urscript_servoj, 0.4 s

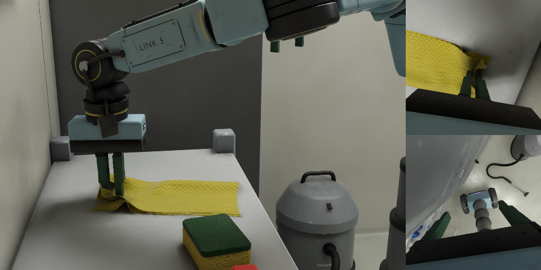R joints 87 13 -78 105 -89 102 -87, 356 11 1133, 0 0 -100, 0 -100 0, 110. L joints -31 89 12 79 93 -72 114, 313 642 974, -1 -1 -100, 81 58 -2, 9. Torso joints 391. Camera -294 1190 1314, 59 -76 -29, -79 -61 -1
servoj([1.5270, 0.2197, -1.3639, 1.8412, -1.5592, 1.7723, -1.5233]) # right
rq_move(0) # right
servoj([-0.5333, 1.5550, 0.2029, 1.3875, 1.6299, -1.2597, 1.9916]) # left
rq_move(233) # left
set_torso([0.391])

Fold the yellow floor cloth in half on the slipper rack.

servoj([1.5277, 0.2166, -1.3644, 1.8368, -1.5592, 1.7728, -1.5245]) # right
servoj([-0.5292, 1.5309, 0.2061, 1.3935, 1.6093, -1.2709, 2.0004]) # left
rq_move(245) # left
